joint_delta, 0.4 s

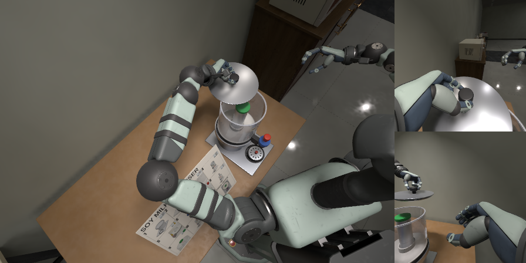R joints 146 82 54 106 33 -38 -38, 472 -254 409, -4 79 -62, 93 26 27, 32, tips 12 16 104, 18 62 105, 4 61 105, -10 62 102. L joints 146 40 49 98 13 -37 -4, 502 54 454, -27 -66 -70, -92 39 -1, 16, tips 12 -19 104, 13 -58 105, 5 -37 53, -9 -36 47. Torso joints 695. Base. Camera 108 322 1030, 39 -12 -91, -35 -93 -3

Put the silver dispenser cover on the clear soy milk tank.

R499499500499499500500501t500499500i500500500m500500500r500500500 L497533504625464536473485t503483496i502517495m500499499r500500500 B500500500
